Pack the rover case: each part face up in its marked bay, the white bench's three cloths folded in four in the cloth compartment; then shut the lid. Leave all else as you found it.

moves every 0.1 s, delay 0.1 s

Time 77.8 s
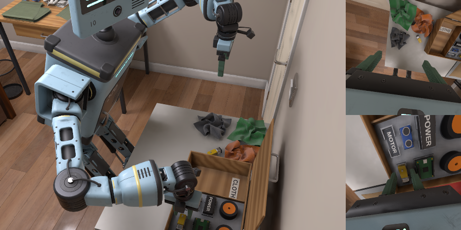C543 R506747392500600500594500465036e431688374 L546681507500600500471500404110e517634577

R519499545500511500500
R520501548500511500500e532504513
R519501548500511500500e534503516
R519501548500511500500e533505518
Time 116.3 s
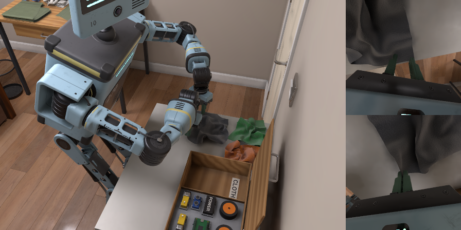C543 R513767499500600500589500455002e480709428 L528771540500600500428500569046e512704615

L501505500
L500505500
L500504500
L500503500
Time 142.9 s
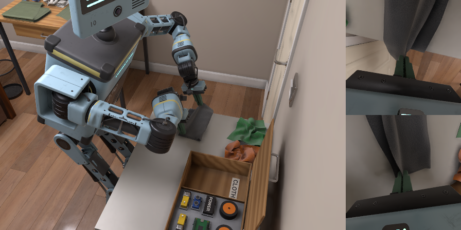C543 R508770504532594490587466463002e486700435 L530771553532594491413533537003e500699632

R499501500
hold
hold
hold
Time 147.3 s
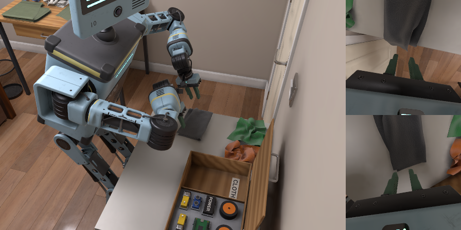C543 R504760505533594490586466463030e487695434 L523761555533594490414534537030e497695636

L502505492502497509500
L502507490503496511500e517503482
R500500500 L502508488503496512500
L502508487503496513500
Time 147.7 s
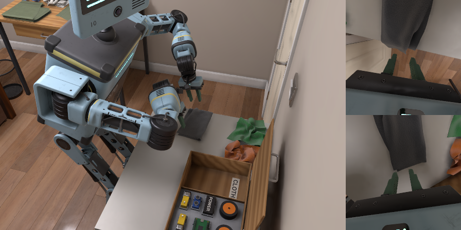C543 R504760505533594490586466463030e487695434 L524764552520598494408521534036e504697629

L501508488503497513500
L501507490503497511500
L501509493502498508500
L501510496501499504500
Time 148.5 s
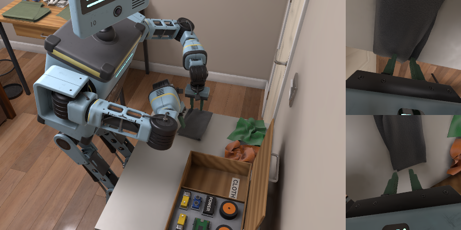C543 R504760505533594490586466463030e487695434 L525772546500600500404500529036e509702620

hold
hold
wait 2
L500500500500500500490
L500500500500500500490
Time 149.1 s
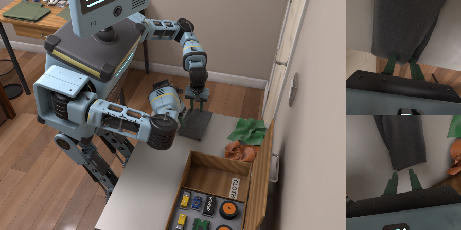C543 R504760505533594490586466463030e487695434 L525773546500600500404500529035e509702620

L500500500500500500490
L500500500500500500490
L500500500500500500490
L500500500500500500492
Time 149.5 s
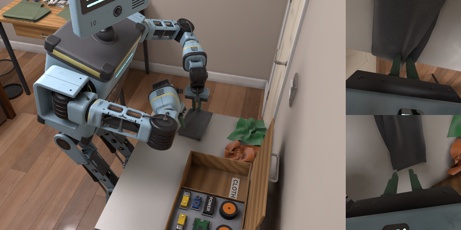C543 R504760505533594490586466463030e487695434 L525773546500600500404500529011e509702620

L500500500500500501495
L500501500
hold
hold
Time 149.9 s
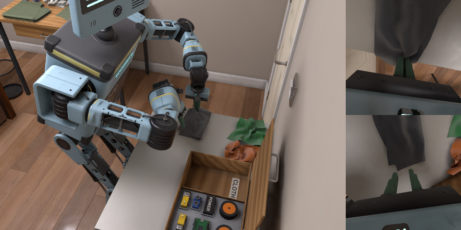C543 R504760505533594490586466463030e487695434 L525773546499600500404499529003e509702620

hold
hold
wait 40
L500499500
L500498500
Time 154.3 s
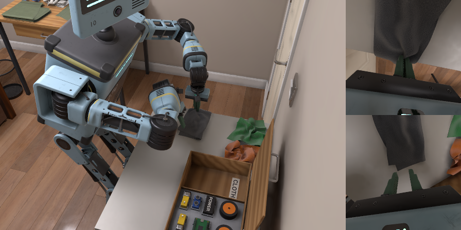C543 R504760505533594490586466463030e487695434 L525773546499600500404499529003e509702620

L499497500
L498497500
L496498500
L494499500
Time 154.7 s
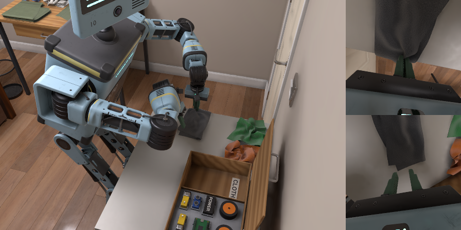C543 R504760505533594490586466463030e487695434 L524772546499600500404499529003e509702620

L493500500
L493501500
L495501500
L496500499
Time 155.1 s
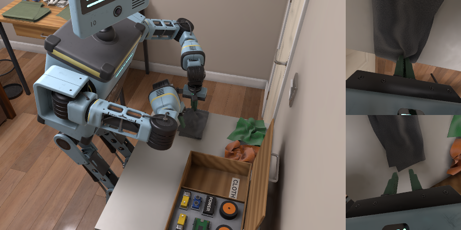C543 R504760505533594490586466463030e487695434 L521772546499600500404499529003e509702621

L498500499
hold
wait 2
L500500500500500500540
L500500500500500500540
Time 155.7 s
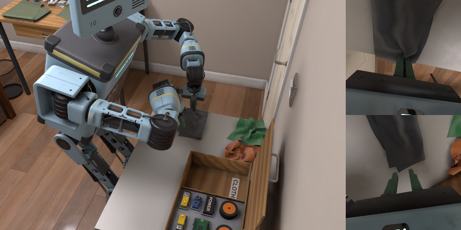C543 R504760505533594490586466463030e487695434 L520772546499600500404499529003e509702621

L500500500500500500540
L500500500500500500540
hold
hold
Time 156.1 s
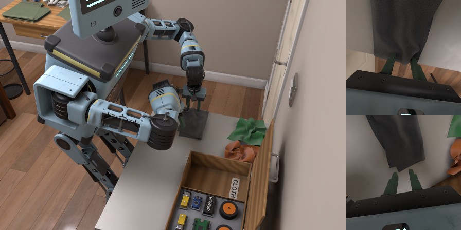C543 R504760505533594490586466463030e487695434 L520772546499600500404499529056e509702621

hold
hold
hold
hold
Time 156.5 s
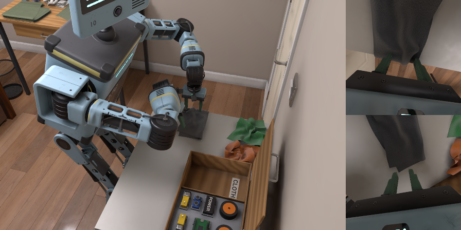C543 R504760505533594490586466463030e487695434 L520772546499600500404499529060e509702621

hold
L500497501
L501493503
L501489504
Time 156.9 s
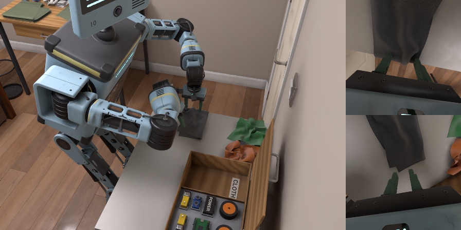C543 R504760505533594490586466463030e487695434 L520771546499600500404499529060e509702621

L501487505
L502485506
L502485506
L501489504
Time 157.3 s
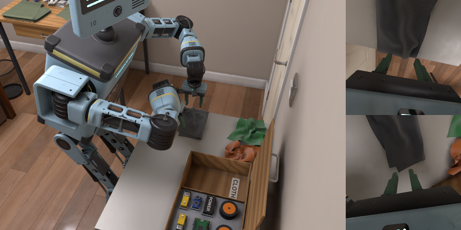C543 R504760505533594490586466463030e487695434 L521765549499600500404499529060e508698624

L501493503
L500496502
L500498501
hold
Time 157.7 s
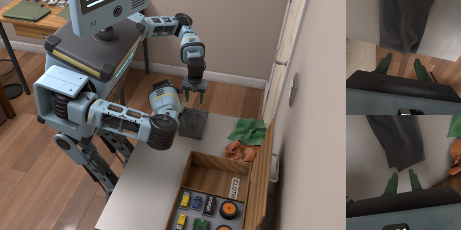C543 R504760505533594490586466463030e487695434 L521762550499600500404499529060e507697625

hold
R499502502501499502470 L498502499500500499460
R498504505501498506500 L494504498500500499460e501499500
R497507508502497510500 L490506497500500500460
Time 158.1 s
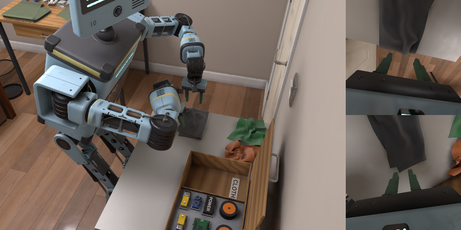C543 R504761506529595491588470464012e487696435 L520763549500600500404500529043e508697625

R497509511503496513500 L487507497500500500460
R496509513504496514500 L485509497500500500472
R495510513504496514500 L486510497
R496511510503496512500 L488510498
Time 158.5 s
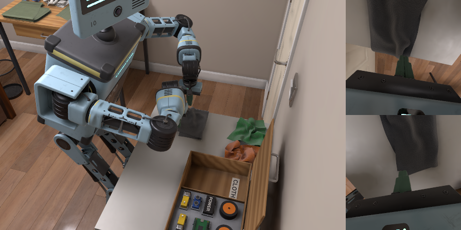C543 R502765511509600498594491468000e486700437 L514767548500600500404500529000e507700624

R498511506502497509500 L491510498
R499512504 L495512499
R499512502501500501500 L499512500
R499510500 L500510500
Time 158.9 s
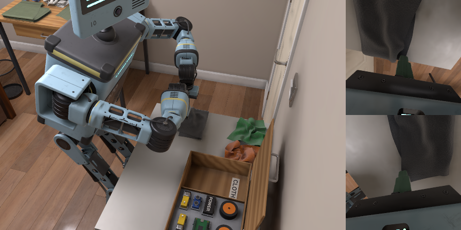C543 R501771513501600500596499471000e485703439 L512772548500600500404500529000e507702623

R500506499500500500500 L500507500
R501503500
hold
hold
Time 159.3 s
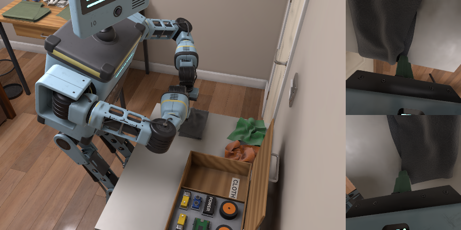C543 R501772513501600500596500471000e485704439 L512773548500600500404500529000e507703623

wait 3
R500501500 L500501500
R500502499 L500502500
R500503500 L500502500
L500502500
hold
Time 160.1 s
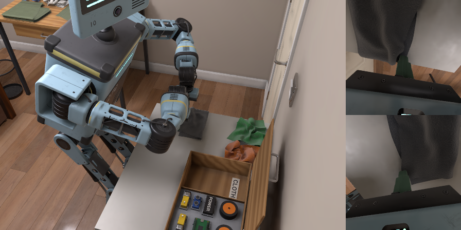C543 R501773513501600500596499471000e485704439 L512774548500600500404500529000e507703623

R500502499 L500502500
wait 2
R499502498
R499502496
R498502494
R498502493 L500501500
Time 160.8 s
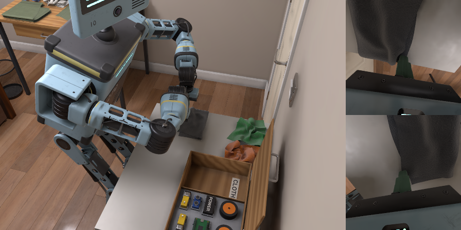C543 R501773512501600500596499471000e485704437 L512774548500600500404500529000e507703623

R498502493
R498502492 L500502500
R498502492
R498502492
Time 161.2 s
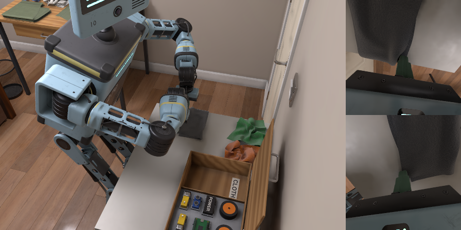C543 R500773510501600500596499471000e484704435 L512774548500600500404500529000e507703623

R498502493
R499502494
R499502494
R499502495
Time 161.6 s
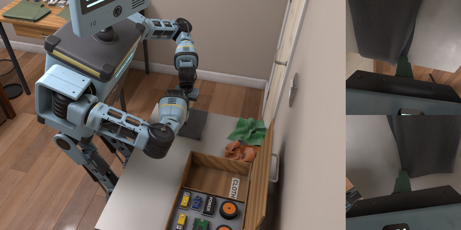C543 R500773507501600500596499471000e484704432 L512774548500600500404500529000e507703623

R499502496 L500501500
R499502497
hold
hold
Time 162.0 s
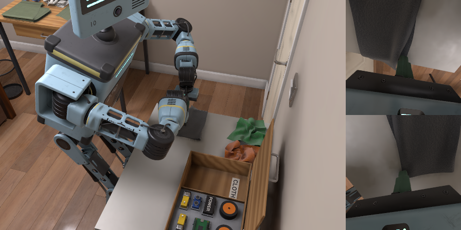C543 R499773506501600500596499471000e483704431 L512774548500600500404500529000e507703623

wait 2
R500500499 L500499500
R500497499 L500497500
R500492499 L500493500
R499488498 L500490500
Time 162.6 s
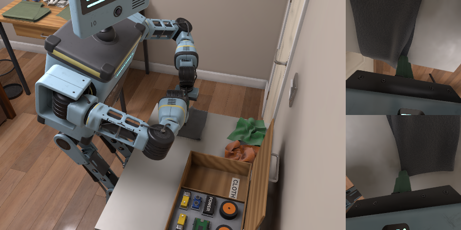C543 R499771506501600500596499471000e484703431 L512772548500600500404500529000e507703623

R497486494 L501489500
R494486488500500500540 L503490500500500500530
R489485478500500500540 L505492500
R484484470500500501540 L507493500
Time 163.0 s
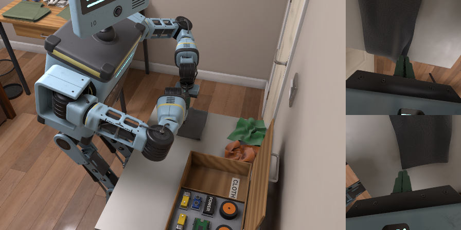C543 R496764500501600500596499471015e482700424 L513768548500600500404500529017e507701624

R482485465500500501535 L508493501
R482485464e485487464 L508493501
R482485464e483485464 L507494501
R481485464 L508494500
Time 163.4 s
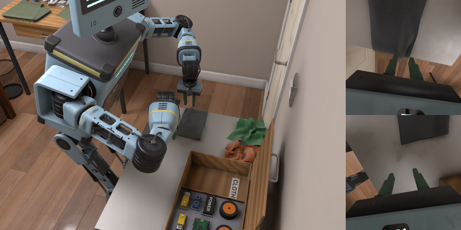C543 R488758484501600500596499471050e475695408 L517765548500600500404500529030e508699624

R482485464 L508494500
R482484464 L508494500
R483485466 L508494501
R484487468 L507494501
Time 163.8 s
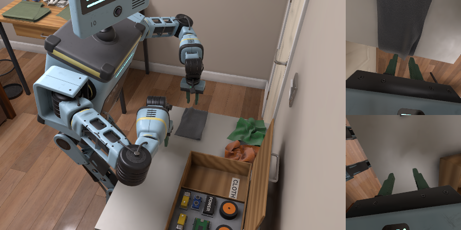C543 R481751471501600500596500471050e467691397 L520763548500600500404500529030e508698624

R488491477 L505496500
R493494486 L504498500
R497497493
R499499497
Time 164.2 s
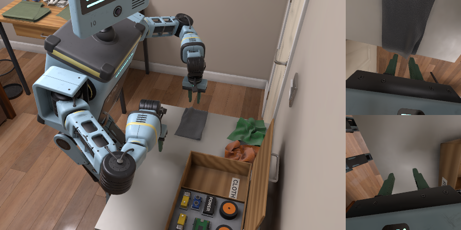C543 R476748461500600500596500471050e456687387 L522761548500600500404500529030e509697624

hold
hold
hold
L500500501498498501540
L501500502496496502540
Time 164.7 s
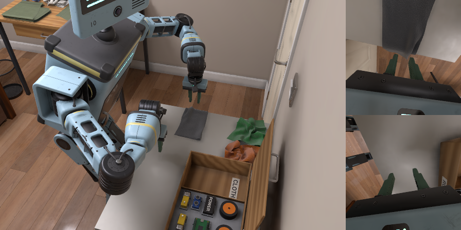C543 R476748461500600500596500471050e456687387 L522761548500600500404500529030e508697624

L501501504494493505540
L501501506492491507534
L502501507491489508500
L502501507490489508500
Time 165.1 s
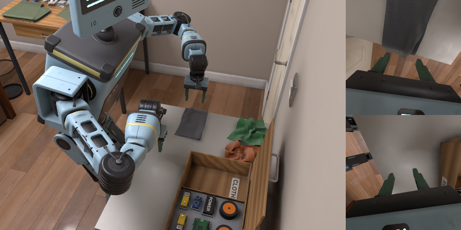C543 R476748461500600500596500471050e456687387 L522761550493599489402495517070e504696630

L502501507490489508500
L503501507490488508500
L503500506490488508500
L503500506490489508500
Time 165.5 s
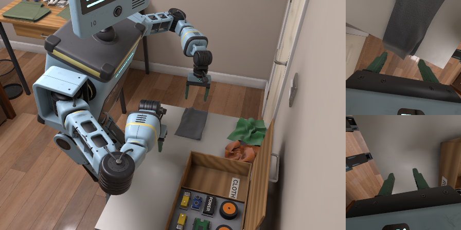C543 R476748461500600500596500471050e456687387 L524762553484595473401483501084e497694636

L503500507490489508500
L503500507490488508500
L503500507490488508500
L504500506490489507500
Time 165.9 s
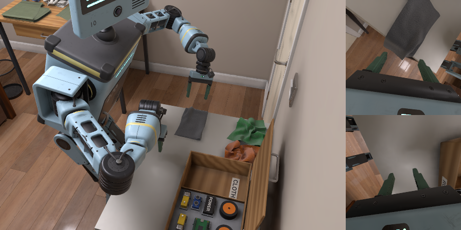C543 R476748461500600500596500471050e456687387 L525762556479587455405470487084e492693641

L504500506490489507500
L504500507490488508500
L504500507490489509500
L503501506490490509500
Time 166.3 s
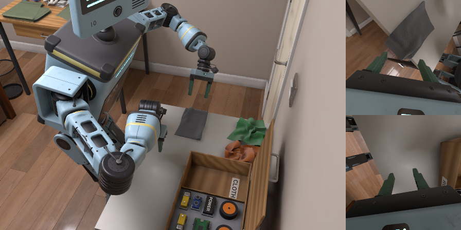C543 R476748461500600500596500471050e456687387 L527762559478576439413456476084e488692644

L502503504491491511500
L502505502491493512500
L501506501491494513500
L500507501492495514500e506509494
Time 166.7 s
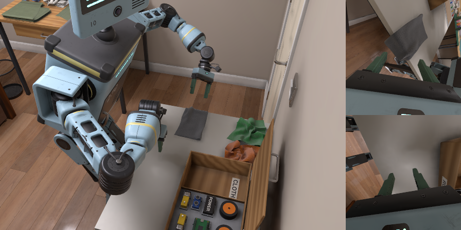C543 R476748461500600500596500471050e456687387 L528763561475563427426439473084e487695644

L500508500492496515500
L500507500492496515500
L500507501492495515500
L501507501492495514500
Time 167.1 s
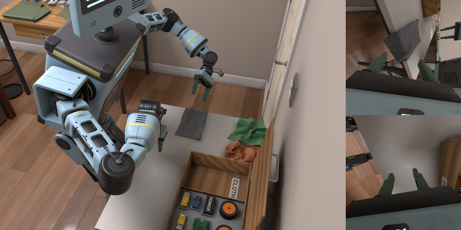C543 R476748461500600500596500471050e456687387 L528766561468547418444421477084e490701640

L501508501492496514500
L501507501492496514500
L501507501492495514500e499520490
L501507501492495515500e497523489
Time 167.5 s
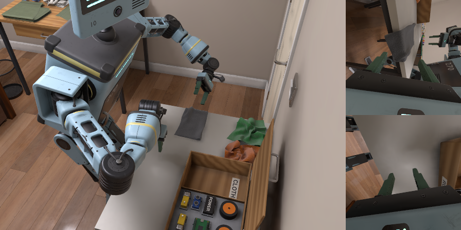C543 R476748461500600500596500471050e456687387 L528769561465529411464408484084e491709636

L501507501492495515500e497524488
L502507501492495514500e496524488
L502506501493496514500e496523487
L501506501493496513500e496521487
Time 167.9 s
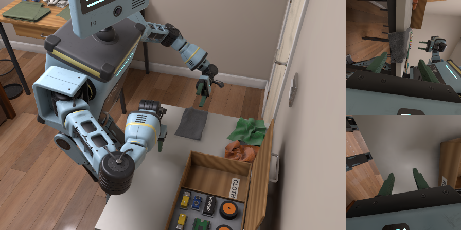C543 R476748461500600500596500471050e456687387 L529772562468510406487401494084e489719630

L501504501495497509500e496516490
L501503500497498505500e497511493
L501502500498499503500
hold
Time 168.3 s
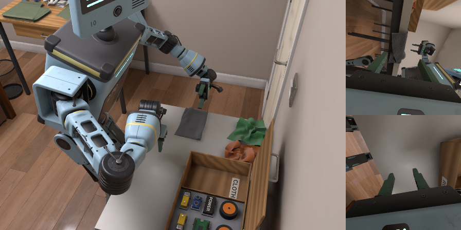C543 R476748461500600500596500471050e456687387 L529774562471500404499400500084e488724627

hold
hold
R504501506501501500460 Le496503501
R510502514501501499460e514500510 L500500499
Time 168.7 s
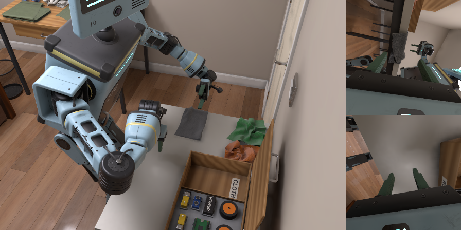C543 R476748461500600500596500471049e457687387 L529774562471500404500400501084e487725627

R517503524502502499460 L499500498
R523503532503503499500 L500499498e496503499
R526505537504503500500 L500501497e495506498
R527505539504503499500 L500501497e496504498
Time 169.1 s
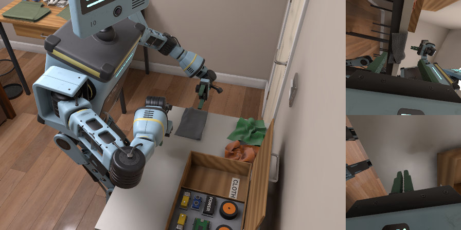C543 R485749473501600504595500467000e468689397 L529774562471500404500400500084e486727626

R527505538504503499500 L500500497e497502499
R528505538504503499500 L499499497e496503500
R528505539504503499500 L499500497501500500500e496504500
R527505539504503499500 L500500497e497503499
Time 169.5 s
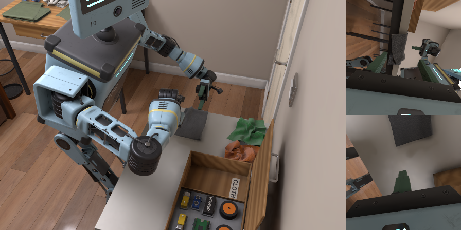C543 R497752490502600509593502463000e478693412 L529774560471500404500400500084e484728626

R527505538504503498500 L500500497e497503498
R528505538504503498500 L499501497e497504498
R528505538504503499500 L500500498e497504498
R527505538504503499500 L500500498e497504498
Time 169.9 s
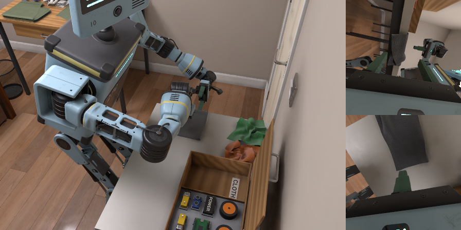C543 R509754507504599515591502459000e485696427 L529774559471501404500400500084e483730625

R526506536503503499500 L499500497e497504498
R524508533503502499500 L499500496e497504498
R520512526 L499500495e497504498
R515516520501501499500 L499500494e497504498
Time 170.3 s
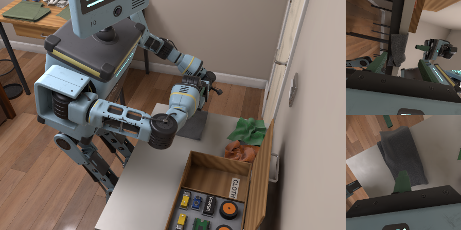C543 R520757522505598519590504456000e488699442 L529774557471500404500400500084e482731624

R512519515 L498500493e496504498
R511520513 L498500493e496505498
R510519512 L498500493
R509517511 L498500493
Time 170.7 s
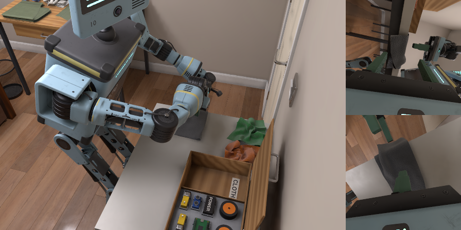C543 R526765529505598520589504455000e487703451 L528774554471500404500400500084e480733624

R506514508 L498500494
R503512505 L498500494
R502508503 L499500496
R501505501 L499500498
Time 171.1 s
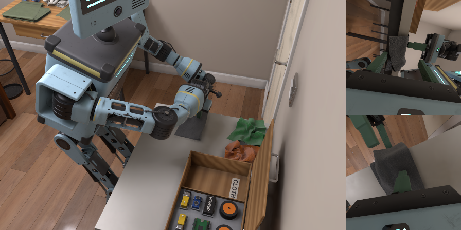C543 R528771533506598520589504455000e486705456 L527774552471500404500400500084e480734623

hold
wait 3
R500501500
hold
R500502501
